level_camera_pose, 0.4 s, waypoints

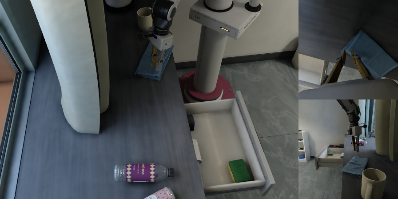R 0 957 906, -13 99 -10, -56 2 83, 21. Camera 1179, -3 80 60, 100 3 0
R500739477487599490444502583021

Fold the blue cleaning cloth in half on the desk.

R499739474486598489451503587021
